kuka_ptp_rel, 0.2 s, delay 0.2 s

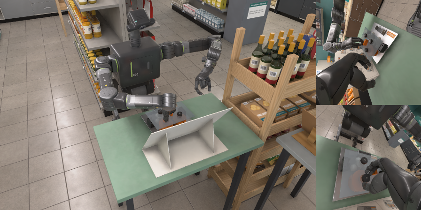R joints 92 15 -82 69 123 -99 -92, 449 -17 102, 0 1 -100, -87 50 1, 28, tips 15 25 124, 24 68 125, 6 68 125, -10 40 66, -22 39 59. L joints 107 78 -88 121 111 -62 -63, 418 258 172, 48 4 -88, 6 99 9, 45, tips 15 -17 124, 24 -76 125, 6 -77 125, -10 -40 66, -21 -39 59. Torso joints 258. Base. Camera 1319 -508 992, -70 35 -63, 46 89 -1

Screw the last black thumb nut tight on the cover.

R: PTP_REL {A1 0.99, A2 0.32, A3 -2.23, A4 0.02, A5 2.07, A6 1.33, A7 -0.32}
R: GRIP(8.9)
R: SET_thumb({thumb_x 1.3, thumb_y 15.4, thumb_z -4.4})
R: SET_index({index_x -1.4, index_y -6.4, index_z -2.3})
R: SET_middle({middle_x 0.0, middle_y -6.3, middle_z -2.5})
R: SET_ring({ring_x 0.0, ring_y -0.4, ring_z -1.7})
R: SET_little({little_x 0.2, little_y 0.0, little_z -2.1})
L: PTP_REL {A1 -0.08, A2 -0.18, A3 -0.09, A4 -0.01, A5 -0.17, A6 0.12, A7 0.14}
